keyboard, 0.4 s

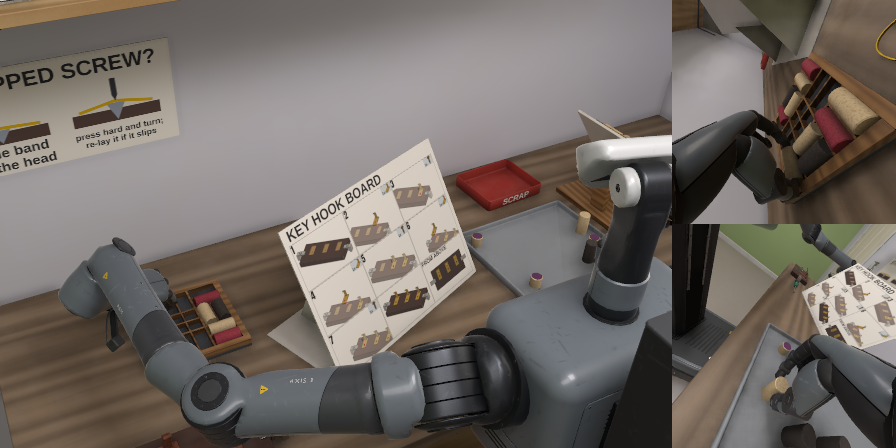R 559 982 1140, 1 100 -1, -95 1 -31, 10, tips 17 26 124, 25 63 126, 6 43 74, -13 40 66. L -339 991 1061, -23 87 45, -81 9 -58, 31, tips 16 -13 124, 26 -76 125, 6 -45 64, -13 -42 57. Base. Camera 1793, 1 60 80, 100 -1 0

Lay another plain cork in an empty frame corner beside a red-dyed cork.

R> r10 x10 thumb 1 10 -3 index -1 -8 -4 middle 0 0 -2 ring 0 0 -3 L> r29 z9 thumb 0 6 0 index 1 -9 0 middle 0 1 5 ring 0 0 5
